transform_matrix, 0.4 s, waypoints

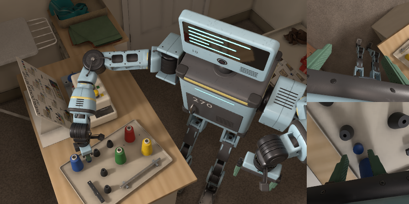R 472 -455 63, 1 0 -100, 59 81 0, 43. L 388 255 406, 1 -1 -100, 7 -100 1, 110. Base. Camera 961 176 1430, -54 -30 -79, -50 87 1
right matrix: -0.808 0.590 0.007 0.472 0.590 0.808 -0.001 -0.455 -0.006 0.003 -1.000 0.063; gripper: 0.043
left matrix: 0.998 0.069 0.006 0.388 0.069 -0.998 -0.011 0.255 0.005 0.012 -1.000 0.406; gripper: 0.110
base: 0.000 0.000 0.000

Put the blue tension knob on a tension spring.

right matrix: -0.808 0.590 0.006 0.473 0.590 0.808 0.000 -0.454 -0.005 0.003 -1.000 0.020
left matrix: 0.998 0.069 0.006 0.388 0.069 -0.998 -0.012 0.254 0.005 0.012 -1.000 0.406
